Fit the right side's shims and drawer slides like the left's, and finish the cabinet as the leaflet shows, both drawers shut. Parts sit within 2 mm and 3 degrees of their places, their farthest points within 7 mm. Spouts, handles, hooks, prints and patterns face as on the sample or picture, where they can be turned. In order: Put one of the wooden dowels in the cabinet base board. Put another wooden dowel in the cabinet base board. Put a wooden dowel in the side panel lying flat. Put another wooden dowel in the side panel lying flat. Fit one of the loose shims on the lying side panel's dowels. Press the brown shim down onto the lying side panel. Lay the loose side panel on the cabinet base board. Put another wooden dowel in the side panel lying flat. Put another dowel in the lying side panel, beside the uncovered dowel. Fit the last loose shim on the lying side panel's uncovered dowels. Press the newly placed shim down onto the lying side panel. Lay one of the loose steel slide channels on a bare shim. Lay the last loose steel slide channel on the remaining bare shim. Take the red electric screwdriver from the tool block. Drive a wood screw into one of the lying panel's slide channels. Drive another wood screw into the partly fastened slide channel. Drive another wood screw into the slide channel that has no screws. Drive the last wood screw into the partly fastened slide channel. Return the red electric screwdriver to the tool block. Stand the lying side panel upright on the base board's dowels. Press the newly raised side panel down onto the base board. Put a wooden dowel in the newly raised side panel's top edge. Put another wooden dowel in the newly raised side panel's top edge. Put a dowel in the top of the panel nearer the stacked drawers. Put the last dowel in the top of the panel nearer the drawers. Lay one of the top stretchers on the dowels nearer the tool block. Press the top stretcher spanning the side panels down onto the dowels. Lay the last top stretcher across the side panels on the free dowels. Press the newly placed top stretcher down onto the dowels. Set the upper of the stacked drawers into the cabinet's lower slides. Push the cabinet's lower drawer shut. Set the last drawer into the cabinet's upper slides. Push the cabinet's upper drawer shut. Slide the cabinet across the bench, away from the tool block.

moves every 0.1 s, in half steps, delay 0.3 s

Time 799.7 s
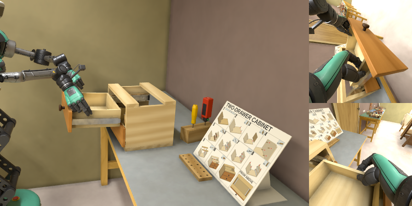C516 R430606568548586518534500406004t511535624i522554626m507554626r490543555l478542550e348559517 L406606635551584519464500593004t516465624i525447626m507446626r490457556l478458551e327572718

R514496509t513532485m499488494
hold
Lt499471487i494518491m498509496
Rm501489495
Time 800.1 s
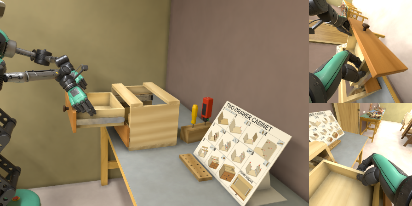C516 R434606570551584519534500406004t512535624i522554626m505554626r490543555l478542550e349559519 L409606636553583520464501593004t516465624i525447626m507446626r490457556l478458551e327572718

R509498506 L508500504
R518498511 L519500508502500499500
R529496516502500493500m501488494 L531500514
R538496521 L539500519500500497500e506490498
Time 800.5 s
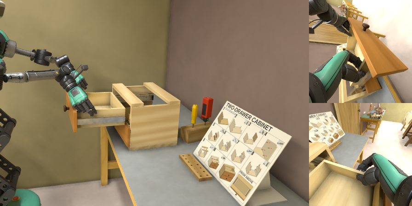C516 R434606570552584519534500406004t513535624i522554626m505554626r490543556l478542550e349559519 L410606637553583520464501593004t517466624i527447626m505446626r490457556l478458551e327572718

R541496522m500487493 L540500520500500497500e506490498
R537496520m498486492 L536500518e505492496
R529494516504502492500m498485491 L528500514e504496495
R518496511m500488493 L519498508e503496498
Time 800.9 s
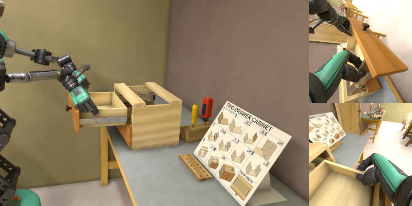C516 R439606572552583519534500406004t514535624i522554626m507554626r490543555l478542550e352560522 L415606639554582520464501593004t517466624i527447626m505446626r490457556l478458551e328571717

R510498507m503491496 L510500507
Ri499485494m502490495
Rm501488494 L505500504
R508496507i498486494m500487492 L508500504
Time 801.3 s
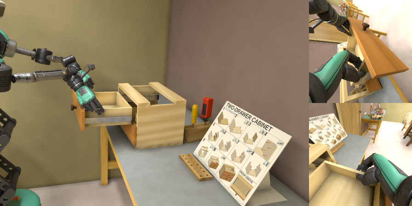C516 R442605573553582519534500406004t514535624i522554626m504554626r490543556l478542550e354561524 L418606640554582520464501593004t517466624i527447626m505446626r490457556l478458551e329570716

R521496512i496489495m499486492 L519500508500500497500i492519491m500508496
R534496515 L530500513
R542498516 L535502514
R535500514i496487495m498484491 L534500512i494521490
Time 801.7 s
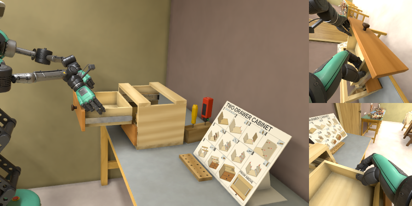C516 R442605574553583519534500406004t515535624i526554626m507554626r490543556l478542550e355561525 L419606641554582520464501593004t517466624i527447625m505446626r490457556l478458551e329570716

R532496516500498497500 L538496517
R532494516m500486492 L534498515500500497500
R531494514500500497500m504492496 L530496513
R530494513m503490495e515498524 L528494511
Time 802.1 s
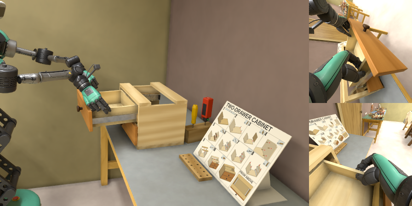C516 R451605577555581520534500406004t515535624i525555626m501554626r490543556l478542551e359562530 L427606644555581520463502593004t516465624i524447626m506446626r490457556l478458551e331570714

R526492511502500496500m500486492e514498522 L524492509
R520492510e512498519 L519492508
R510494507i495486494m498484491e508498511 L509494506
Rm495482489 L501494502
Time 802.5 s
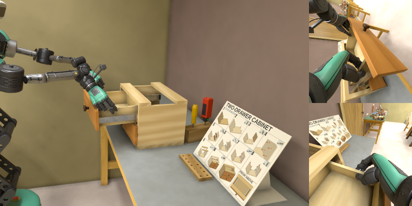C516 R458605579555581520535499406004t516536624i526555626m507555626r490543556l478542551e362562535 L433606646555581520463502593004t516465624i524447626m506446626r490457556l478458551e333569711

Rm496483490
Ri497485493m499486492
L497494500
R504496505502502499500i497485494m497484491 L505494504
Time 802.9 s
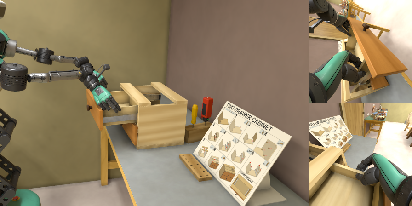C516 R460605580555581520535499406004t515536624i524555626m506554626r490543556l478542551e363562536 L435606647556581520463502593004t516466624i524447626m506446626r490457556l478458551e333569710

R507494510500502500500i496487494m496483490 L513492508500502503500
R510494510501504502500 L517492510
R509496508501504502500i495487495m497484491 L514492509500504503500
R505496506 L506494505
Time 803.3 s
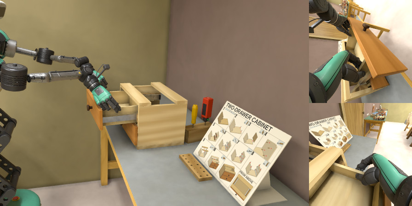C516 R460605580555581519534499406004t516535624i526554626m508554626r490543556l478542551e364562538 L436606647555581520464502593004t516466624i524447626m506446626r490457556l478458551e334568709

hold
Rt509531485i496486494m498485492 L497496500
hold
R496496501500500500500
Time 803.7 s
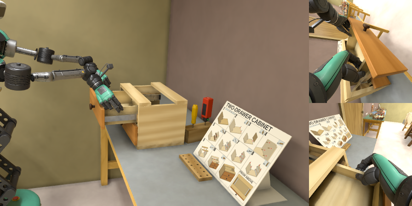C516 R462605582554582518533499406004t516536624i525555626m507554626r490543556l478542551e365562540 L439606649554582518465502594004t515466624i524447626m506446626r490457556l478458551e335568707

L496496498
hold
R498496501 L497496500
R506498505 L507496502
R516498508 L518496507
R523498510 L524496509501500502500
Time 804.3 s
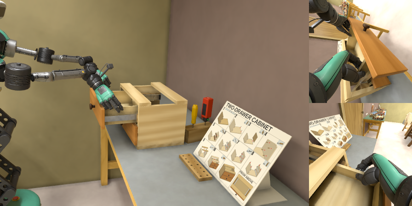C516 R462605582554582518533499406004t516536624i525555626m506555626r490543556l478542551e365562540 L439606649554582518465502594004t515466624i524447626m506446626r490457556l478458551e335568707

R523498510 L524496509
R523498510500500500500 L523496508
R522498509500500503500 L523496508500500500500t500471488i494521489
R522498509 L522496509
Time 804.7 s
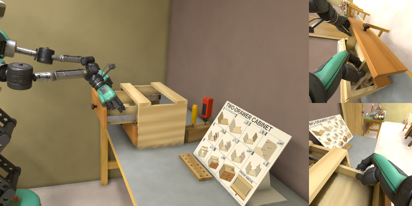C516 R466605583554582518533499406004t516536624i525555626m506555626r490543556l478542551e367563544 L443606650553583518465502594004t515466624i524447626m506446626r490457556l478458551e337567703

R519500508 L519496506
R511500504 L511496504
hold
hold
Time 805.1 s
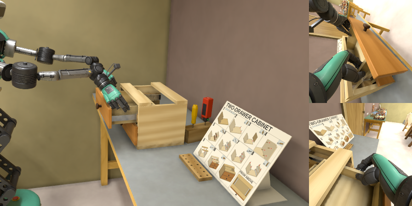C516 R471604585553583518533499406004t516536624i525555626m506555626r490543556l478542551e369563550 L448606652553583518465502594004t515466624i524448626m506446626r490457556l478458551e339566698

hold
hold
R498502501t507524490i497489495m499489494 L500498500500500500500t500477491i496516492m500506497
Rt502508498i499496499m500496499 Lt500492498i499506498m500502499
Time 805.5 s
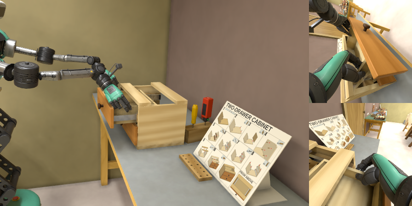C516 R472604585553583518533499406004t516536624i525555626m506555626r490543556l478542551e369563551 L449606652553583518465502594004t515466625i524448626m506446626r490457556l478458551e339566697

R500500500t500499500i500501500m500501500 L497498500t500501500i501500500m500499500
R500500500t500499500i500501500m500501500 Lt500501500i501499500m500499500
Rt500499500i500502500m500502500 Lt500501500i499498500m500498500
Rt500498500i500502500m500502500 Lt500501500i499498500m500497500
Rt500495499i500507499m500507499r500499501l500499501 L500500500t500504499i500493499m500493499r500501501l500501501
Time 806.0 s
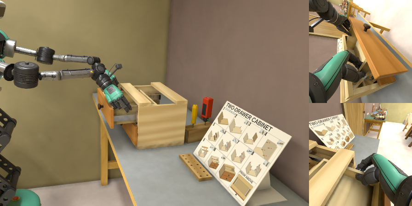C516 R472605585553583518533499406008t516533624i525557626m506556626r490543556l478542551e369563551 L449606652553583518465502594008t515469625i524446626m506445626r490457556l478458551e339566697

Rt500490500i499511499m500511499r500499502l501497503 Lt500509499i500488499m500489499r500500503l500500503
Rt500489500i499512499m500513499r500500505l501497504 Lt500510500i500485500m500487500r500501504l500501504
Rt499494500i499508500m500508500r500499504l501499505 Lt500506500m500491500r500501503l501502505
Rr500499507 Lt500501500r500503504
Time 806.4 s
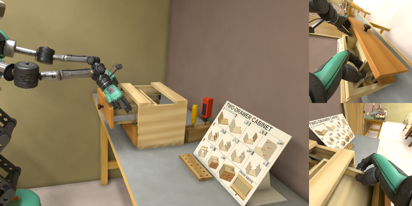C516 R472605585553583518533500406016t516530624i525561625m506561626r490542556l478541551e369563551 L449606652553583518465502594016t515471624i524442625m506440625r490457557l478458552e339566697

Rl500500502 Lr500502504
Rr500499503l500500502 Lr500502503l500500502
Rr500500502l500500502 Lr500500502
Rr500500502 Lr500500502
